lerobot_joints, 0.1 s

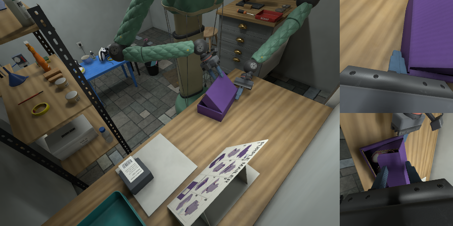R joints 12 52 -50 132 20 -62 -53, 544 -162 168, 52 30 -80, 70 39 60, 46. L joints 59 30 -110 98 4 -22 62, 653 -80 31, 38 -67 -64, -87 -50 0, 0. Torso joints 931. Base. Camera 1234 -706 860, -63 18 -76, 41 90 -13
{"right_j1.pos": 12.2, "right_j2.pos": 52.0, "right_j3.pos": -50.3, "right_j4.pos": 131.6, "right_j5.pos": 19.8, "right_j6.pos": -62.1, "right_j7.pos": -53.3, "right_grip.pos": 42, "left_j1.pos": 58.8, "left_j2.pos": 30.3, "left_j3.pos": -109.5, "left_j4.pos": 98.4, "left_j5.pos": 4.0, "left_j6.pos": -21.9, "left_j7.pos": 62.3, "left_grip.pos": 0, "t1.pos": 930.7, "forward.pos": 0.0, "left.pos": 0.0, "turn_left.pos": 0.0}

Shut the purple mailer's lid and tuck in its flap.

{"right_j1.pos": 4.4, "right_j2.pos": 53.0, "right_j3.pos": -48.2, "right_j4.pos": 130.1, "right_j5.pos": 8.0, "right_j6.pos": -49.3, "right_j7.pos": -49.6, "right_grip.pos": 42, "left_j1.pos": 58.7, "left_j2.pos": 30.3, "left_j3.pos": -109.5, "left_j4.pos": 98.3, "left_j5.pos": 4.0, "left_j6.pos": -21.9, "left_j7.pos": 62.3, "left_grip.pos": 0, "t1.pos": 930.5, "forward.pos": 0.0, "left.pos": 0.0, "turn_left.pos": 0.0}
